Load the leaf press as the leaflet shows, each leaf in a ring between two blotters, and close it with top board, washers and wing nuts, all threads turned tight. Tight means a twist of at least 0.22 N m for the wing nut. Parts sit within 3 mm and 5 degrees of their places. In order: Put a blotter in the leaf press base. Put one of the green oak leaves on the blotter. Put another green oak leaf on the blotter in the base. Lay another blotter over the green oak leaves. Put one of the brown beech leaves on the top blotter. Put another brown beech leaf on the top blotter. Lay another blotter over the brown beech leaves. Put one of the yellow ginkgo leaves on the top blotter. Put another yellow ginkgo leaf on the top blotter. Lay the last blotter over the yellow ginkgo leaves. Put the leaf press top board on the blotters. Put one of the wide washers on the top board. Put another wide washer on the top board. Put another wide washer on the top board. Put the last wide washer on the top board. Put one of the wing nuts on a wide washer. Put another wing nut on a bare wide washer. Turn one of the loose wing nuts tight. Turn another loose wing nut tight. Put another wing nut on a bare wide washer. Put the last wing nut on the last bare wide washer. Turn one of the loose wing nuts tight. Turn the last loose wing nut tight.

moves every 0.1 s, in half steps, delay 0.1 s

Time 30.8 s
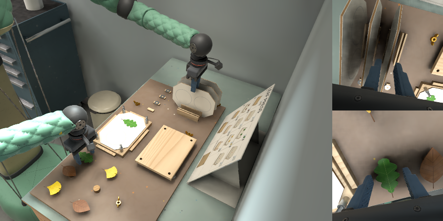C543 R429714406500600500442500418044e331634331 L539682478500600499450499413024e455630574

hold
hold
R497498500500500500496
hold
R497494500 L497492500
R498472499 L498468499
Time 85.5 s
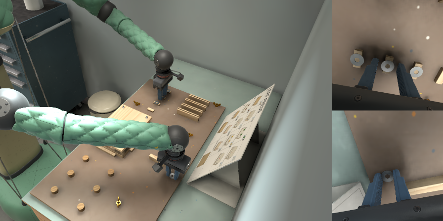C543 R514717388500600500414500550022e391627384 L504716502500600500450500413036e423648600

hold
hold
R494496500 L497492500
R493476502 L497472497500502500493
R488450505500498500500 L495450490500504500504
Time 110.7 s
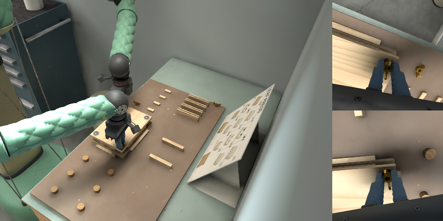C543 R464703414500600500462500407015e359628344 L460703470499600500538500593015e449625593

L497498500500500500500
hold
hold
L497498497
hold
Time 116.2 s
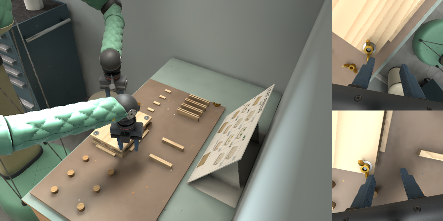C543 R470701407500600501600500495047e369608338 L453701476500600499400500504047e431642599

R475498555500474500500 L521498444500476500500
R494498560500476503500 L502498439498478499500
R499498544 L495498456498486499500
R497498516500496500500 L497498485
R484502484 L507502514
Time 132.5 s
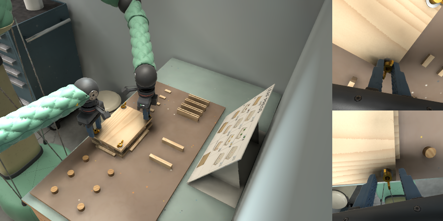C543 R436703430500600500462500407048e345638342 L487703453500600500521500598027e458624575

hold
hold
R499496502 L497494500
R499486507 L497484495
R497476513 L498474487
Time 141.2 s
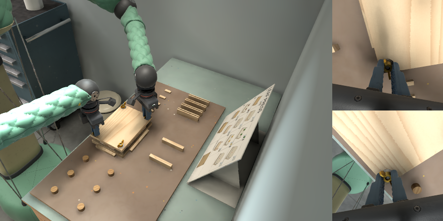C543 R436704429500600500554500416014e355623336 L487704454500600500447500584014e453632575

R498498499500506500500 L497496500500508500500
hold
R497498497500502500532 L497496500500504500531
hold
hold
R497496500
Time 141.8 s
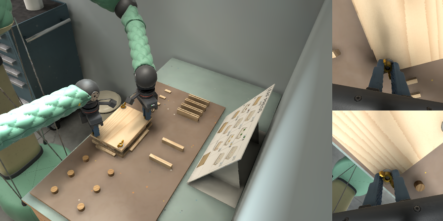C543 R436704429500600500550500414031e354624337 L487704454500600500451500587023e453631575

hold
hold
R497494500 L497492500
R496472499 L499470502
R492444494 L499444507
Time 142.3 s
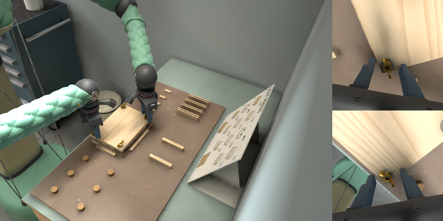C543 R436702429500600500550500413047e354624336 L487702454500600500452500588046e454631575

R476420479e493462468 L504422527
R457416464e476454454 L510416550
R443422449 L513418571
R437432447 L514430577
R442454451 L512452570
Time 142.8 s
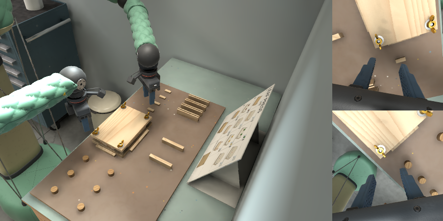C543 R426683420500600500550500413047e345614324 L490683467500600500452500588046e455620589

R459474462 L509474552
R478492479 L506490526
hold
hold
hold
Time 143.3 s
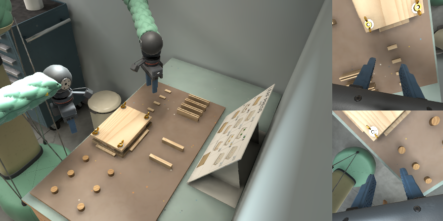C543 R421680415500600500550500413047e339611320 L492680474500600500452500588046e454616595

R496496499
hold
R494496500 L494496500
R494496500 L494496500
L494496500
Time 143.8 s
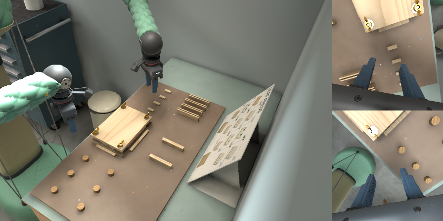C543 R420680415500600500550500413047e339611320 L491680474500600500452500588046e454616595

R496498499
hold
hold
hold
hold
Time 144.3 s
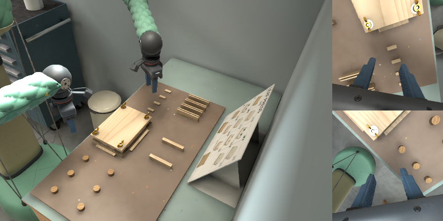C543 R420680415500600500550500413047e339611320 L491680474500600500452500588046e454616595

hold
hold
hold
hold
hold
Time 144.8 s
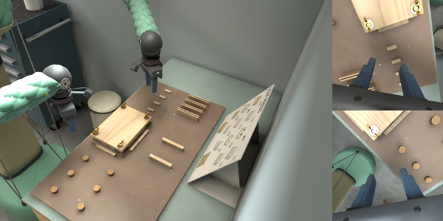C543 R420680415500600500550500413047e339611320 L491680474500600500452500588046e454616595

done
